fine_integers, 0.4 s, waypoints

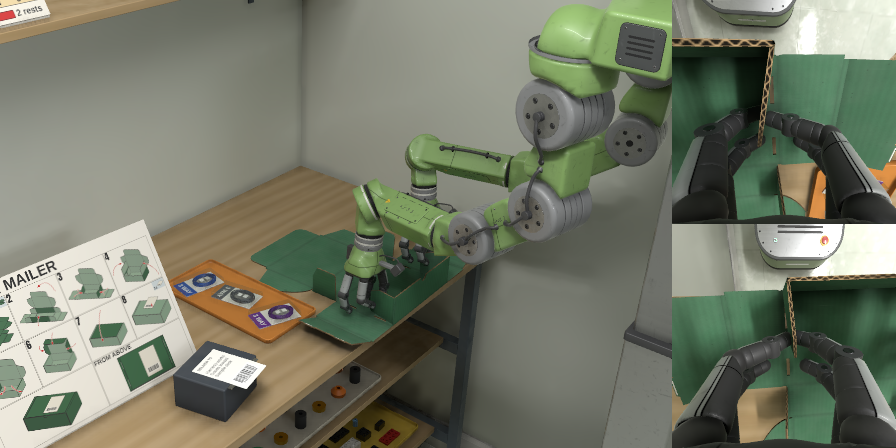R 502 -121 42, -11 6 -99, -1 100 6, 0, tips 18 3 141, 18 16 145, -18 26 143, -18 -24 144. L 502 117 20, 0 9 -100, 0 100 9, 0, tips 18 -14 132, 18 -29 146, -18 -30 146, -18 19 146. Base. Camera -438 1439 1091, 54 -70 -47, -78 -62 3
50211,-12119,4213,194,-30306,-876,0,1817,301,14094,1842,1555,14452,-1842,2605,14296,-1842,-2440,14444,50201,11708,1983,61,31363,1352,0,1812,-1375,13220,1842,-2860,14639,-1842,-3009,14613,-1842,1941,14635,0,0,0

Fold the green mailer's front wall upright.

50229,-12102,3982,188,-30332,-818,0,1818,1102,13593,1842,255,13950,-1842,2645,14306,-1842,-2466,14431,49835,11871,1062,64,31423,1600,0,1914,-2945,11553,1842,-1834,14669,-1842,-2863,14591,-1842,1997,14711,1,-43,-1
